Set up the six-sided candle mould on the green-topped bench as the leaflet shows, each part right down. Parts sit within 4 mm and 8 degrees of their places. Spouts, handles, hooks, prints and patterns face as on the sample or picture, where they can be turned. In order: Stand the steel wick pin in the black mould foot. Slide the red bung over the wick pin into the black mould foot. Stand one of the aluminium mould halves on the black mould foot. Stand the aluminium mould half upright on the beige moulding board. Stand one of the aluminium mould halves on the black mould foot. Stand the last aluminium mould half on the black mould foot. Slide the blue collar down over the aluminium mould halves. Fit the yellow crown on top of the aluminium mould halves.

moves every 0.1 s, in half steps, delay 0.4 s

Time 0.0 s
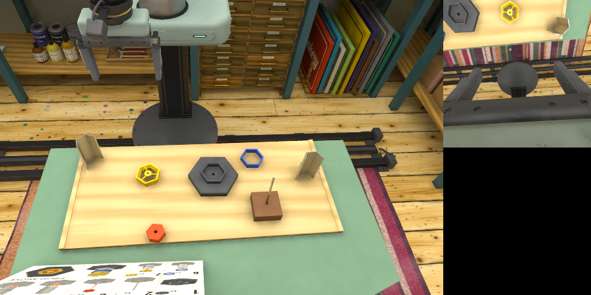C552 R461608375500600500400500493110e461509456

hold
R510498495
R526496486
R555502471497506501500
R583514454494512501500
R598522445493514500500
R601526444493514500460
R601526444491514499460
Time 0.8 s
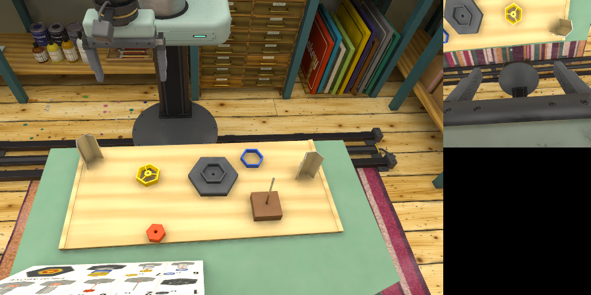C552 R465608373500600500400500493110e461509455

R602528443491514499460
R601528444493516500460
R601526444492516502462
R601526444490514501500
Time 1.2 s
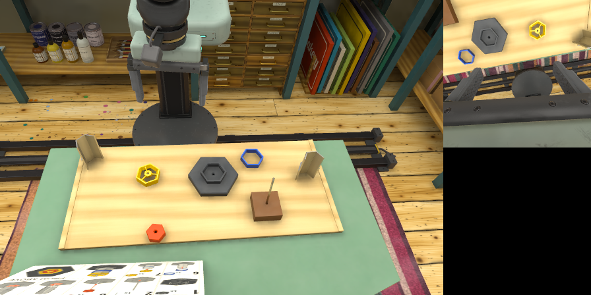C552 R486613361499600495400499504093e469515446

R601528444491514499500
R598530445493514500500
R597532447492514502500
R579530456493510503500
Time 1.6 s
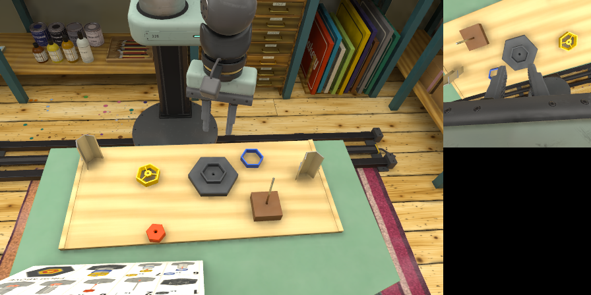C552 R509618349498599489401499516032e481524436

R550530471497504501500
R524522485
R509508497498500499500
R502500501
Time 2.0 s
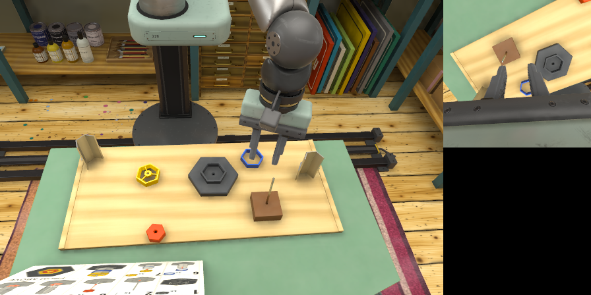C552 R530625338495599484403500526032e495540427

hold
hold
hold
R499518502
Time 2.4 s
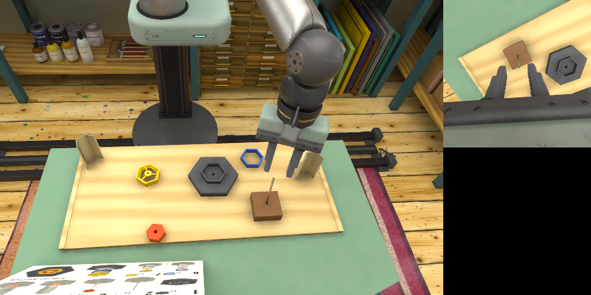C552 R535629335495598483404500527032e500548423

R498536503500500500485
R499548504
R501552503
R500550500
R498542499
